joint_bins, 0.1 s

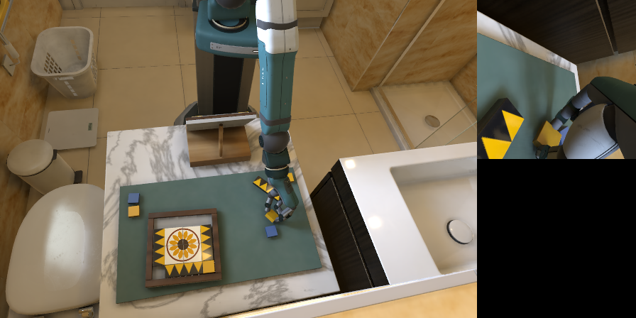R joints -16 51 101 -18 -39, 664 161 29, 34 -30 -89, 69 72 2, 13, tips 15 28 124, 16 66 125, 6 45 62. Torso joints 571. Base. Camera 936 -12 822, -49 7 -87, -1 100 9

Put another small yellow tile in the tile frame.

128 128 125 134 134 0 128 128 128 128 128 128 128 128 128 128 128 128 128
